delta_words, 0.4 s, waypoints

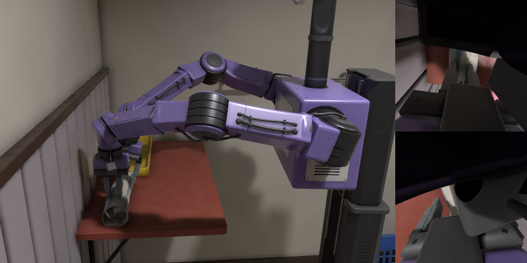R -246 496 1045, -26 97 -1, -97 -26 -5, 85. L -242 508 951, -1 100 8, 100 0 5, 22. Base. Camera 1356, 0 31 95, 100 -1 0

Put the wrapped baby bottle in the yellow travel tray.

R right 2 down 46 away 3 tipright 1 L left 1 down 5 tipaway 0 close 1
